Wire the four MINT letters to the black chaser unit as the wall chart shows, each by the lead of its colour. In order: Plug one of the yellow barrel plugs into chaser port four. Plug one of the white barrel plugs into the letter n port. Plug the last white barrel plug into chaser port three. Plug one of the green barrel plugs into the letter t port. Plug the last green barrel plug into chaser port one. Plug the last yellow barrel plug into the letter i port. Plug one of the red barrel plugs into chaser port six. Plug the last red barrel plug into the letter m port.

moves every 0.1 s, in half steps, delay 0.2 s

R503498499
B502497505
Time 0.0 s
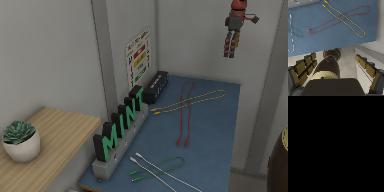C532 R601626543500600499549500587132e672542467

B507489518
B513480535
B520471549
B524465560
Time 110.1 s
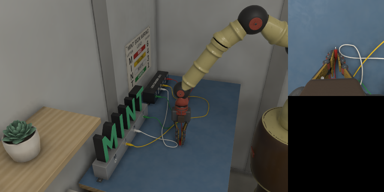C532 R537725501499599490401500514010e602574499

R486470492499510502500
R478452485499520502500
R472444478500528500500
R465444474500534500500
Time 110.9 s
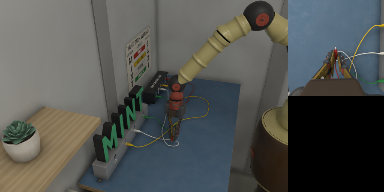C532 R526710493495600491411500545010e605569495

R459478463499538502500
R457484462499538502500
R456488464497538501500
R459492463498538499500
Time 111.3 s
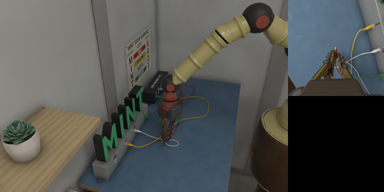C532 R516706485493600493427499568010e603569490

R459494463500538500500
R457496462499538502500
R459496463499540502500
R458500465499538502500
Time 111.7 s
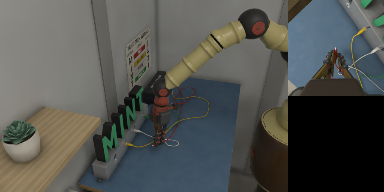C532 R506705476492600496450499587010e598573485

R456502464499538502500
R456504464499538502500
R455506466499538502500
R455512466499538502500
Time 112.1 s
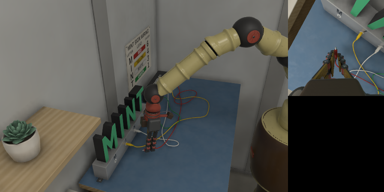C532 R495706468490600499477499597010e592579480

R453518467499538502500
R453528471499538502500
R453532478499536502500
R456530485499532502500
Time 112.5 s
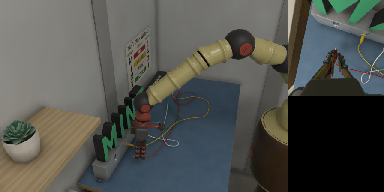C532 R485710460491600502506499600010e584588475

R461526491499528502500
R463512501499522502500
R467502509499514502500
R472494513
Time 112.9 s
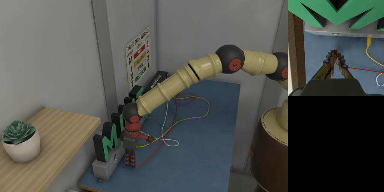C532 R475717457492600504529499596010e576601472

R480496512501502503500
R486496508
R493496506500500500500
hold
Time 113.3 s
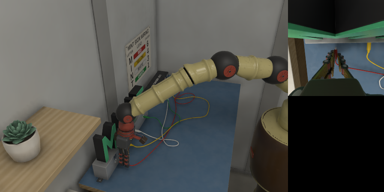C532 R468717459491599505534499594010e572607472

R499496504
hold
R504496501
hold
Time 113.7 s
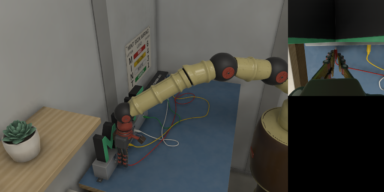C532 R467717459491599504534499594010e571609472

hold
hold
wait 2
R499494504499502502500
R494492504499502504500
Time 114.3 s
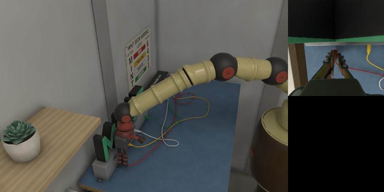C532 R467717459491599504534499594010e571609472

R493494506499502504500
R496496505
R496496505
R494494504
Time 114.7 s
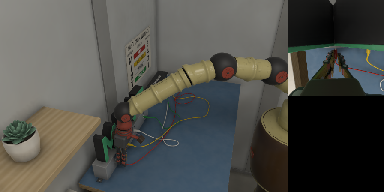C532 R466717460489599504535500594010e571609473

R492496505501500503500
R489496506
R486494508500500504500
R484494509
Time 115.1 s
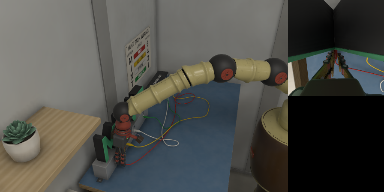C532 R464717460489599504535500594010e570611473

R484494509502500505500
R486494508
hold
hold
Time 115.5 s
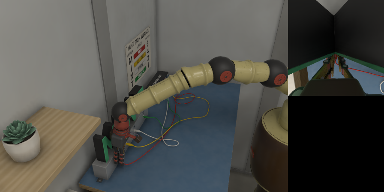C532 R463717461489599505535499594010e569613473

R493494506500500504500
R499494504499500504500
R501496503499500502500
R506496502
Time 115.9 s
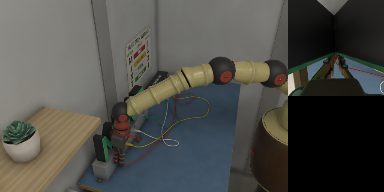C532 R463717461489599505535499594010e569613473

R506496502500500500500
hold
hold
R506496502500502500515
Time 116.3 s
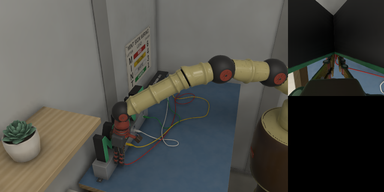C532 R463717461489599504535500594010e570612473

hold
R506496502500500500500
hold
hold
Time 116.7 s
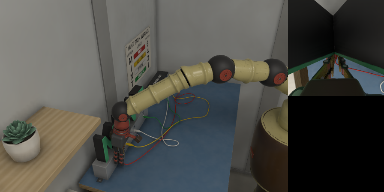C532 R463717461489599504535500594011e570612473

hold
R504494500
R510480497
R519464495
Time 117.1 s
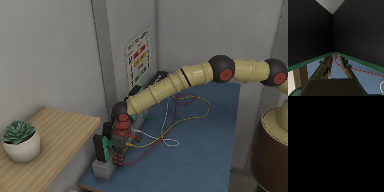C532 R464717461489599504535500594025e570612473

R534446490
R549438485500500500540
R559432480500500500540
R565434480500500500540
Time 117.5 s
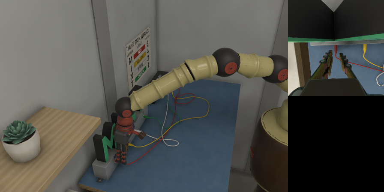C532 R468709459489599504535500594025e573604473

R559442480500500500540
R550454483501500498540
R537468488501500498538
R529478492499500497500
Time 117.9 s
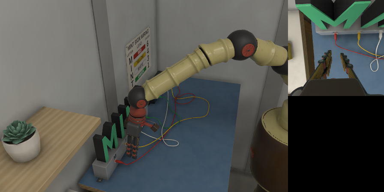C532 R481696454488599504535500594036e585588471

R521484495
R514486497
R509490499
hold
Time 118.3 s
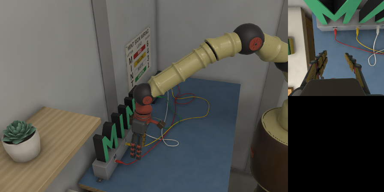C532 R486692452489599504535500594070e589582471

hold
hold
hold
hold
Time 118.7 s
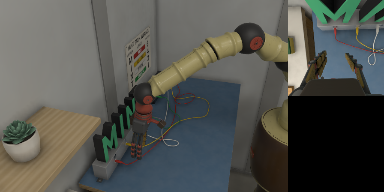C532 R487692452489599504535500594070e590581471

hold
hold
R504496501
hold
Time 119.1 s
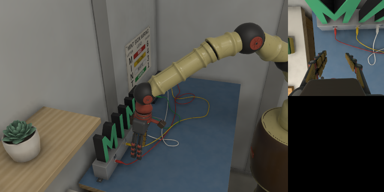C532 R487692452489599504535500594070e590581471

hold
hold
hold
hold
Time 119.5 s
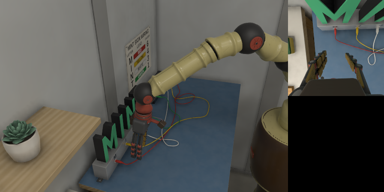C532 R487692452489599504535500594070e590581471

done
